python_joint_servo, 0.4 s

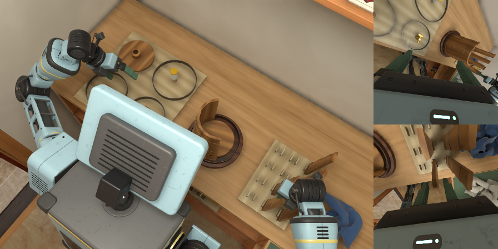R joints 144 77 -122 115 -76 91 36, 378 -405 1104, 0 7 -100, -1 -100 -7, 36. L joints 77 66 -24 118 105 -102 71, 393 310 1217, 25 -42 -87, 26 -84 48, 110. Torso joints 492. Base. Camera 22 -234 2292, 30 21 -93, 57 -82 0
right.servo_j([2.520, 1.351, -2.127, 1.998, -1.325, 1.597, 0.620])
right.gripper.move(0.036)
left.servo_j([1.340, 1.145, -0.415, 2.054, 1.835, -1.788, 1.234])
left.gripper.move(0.110)
torso.move(0.492)
base.move(0.000, 0.000, 0.000)

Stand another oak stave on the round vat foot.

right.servo_j([2.486, 1.357, -2.136, 2.012, -1.353, 1.560, 0.626])
